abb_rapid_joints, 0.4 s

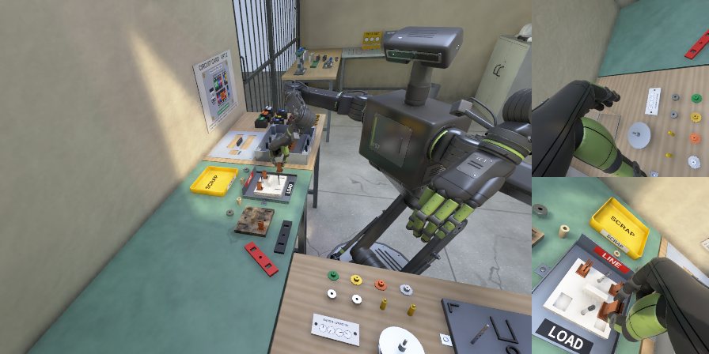R joints 100 57 -96 134 61 -101 110, 410 -241 969, 1 1 -100, 80 -60 0, 5, tips 15 33 124, 16 61 125, 6 45 63, -10 42 56, -22 42 51. L joints 105 85 -53 120 96 -103 35, 337 372 1172, 0 0 -100, -100 0 0, 96, tips 15 12 123, 21 -106 124, 4 -106 125, -13 -107 122, -28 -104 102. Torso joints 384. Base. Camera 739 587 1537, -25 -78 -58, -93 36 -8
T_ROB_R: MoveAbsJ [100.3,56.7,-96.2,133.6,61.1,-101.4,110.5], vmax, fine, tool0;
T_ROB_R: g_MoveTo 4.8;
T_ROB_R: Set_thumb [15.2,32.8,124.0];
T_ROB_R: Set_index [16.1,60.5,125.5];
T_ROB_R: Set_middle [6.4,44.7,62.7];
T_ROB_R: Set_ring [-10.0,42.3,56.0];
T_ROB_R: Set_little [-21.8,41.7,50.7];
T_ROB_L: MoveAbsJ [104.9,85.1,-53.4,120.1,95.8,-103.5,35.2], vmax, fine, tool0;
T_ROB_L: g_MoveTo 96.0;
T_ROB_L: Set_thumb [15.1,12.0,123.1];
T_ROB_L: Set_index [21.1,-105.7,124.2];
T_ROB_L: Set_middle [4.0,-106.2,125.3];
T_ROB_L: Set_ring [-12.5,-106.9,121.5];
T_ROB_L: Set_little [-28.1,-104.4,102.2];
Set_torso [383.8];
Set_base [0.0,0.0,0.0];

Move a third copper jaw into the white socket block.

T_ROB_R: MoveAbsJ [95.9,61.1,-101.4,136.7,53.1,-97.6,112.0], vmax, fine, tool0;
T_ROB_R: g_MoveTo 0.0;
T_ROB_R: Set_thumb [16.2,44.2,120.5];
T_ROB_R: Set_index [17.5,49.1,122.1];
T_ROB_R: Set_middle [6.4,44.7,62.6];
T_ROB_R: Set_ring [-10.5,42.0,56.3];
T_ROB_R: Set_little [-21.4,41.9,50.5];
T_ROB_L: MoveAbsJ [104.8,85.1,-53.4,120.1,95.8,-103.5,35.2], vmax, fine, tool0;
